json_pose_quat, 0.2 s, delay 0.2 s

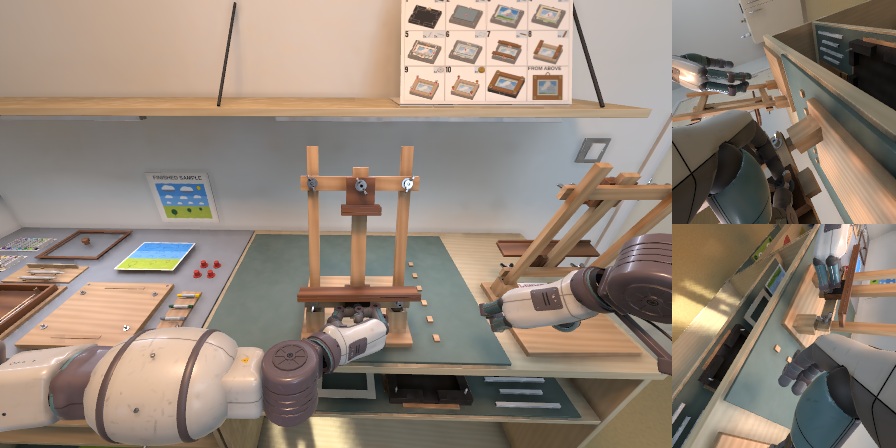R 586 -382 1002, 45 -43 -78, 33 89 -31, 78, tips 21 9 153, 34 107 155, 9 107 154. L 649 -48 973, 97 1 -25, 0 100 2, 3, tips 24 -40 134, 27 -73 135, 8 -55 85. Base. Head 0 30. Camera 217 0 1443, 87 0 -50, 0 -100 0
{"right": {"position": [0.586, -0.382, 1.002], "rotation": [0.263, 0.118, 0.937, -0.199], "gripper": 0.078, "thumb": [0.021, 0.009, 0.153], "index": [0.034, 0.107, 0.155], "middle": [0.009, 0.107, 0.154]}, "left": {"position": [0.649, -0.048, 0.973], "rotation": [0.611, 0.004, 0.792, 0.007], "gripper": 0.003, "thumb": [0.024, -0.040, 0.134], "index": [0.027, -0.073, 0.135], "middle": [0.008, -0.055, 0.085]}, "base": [0.000, 0.000, 0.000], "head": [0.001, 0.525]}

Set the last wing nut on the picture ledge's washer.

{"right": {"position": [0.587, -0.382, 1.002], "index": [0.034, 0.108, 0.155]}, "left": {"position": [0.650, -0.050, 0.974], "rotation": [0.601, 0.144, 0.778, 0.113], "gripper": 0.000, "thumb": [0.024, -0.043, 0.133], "index": [0.027, -0.070, 0.134], "middle": [0.008, -0.055, 0.084]}}
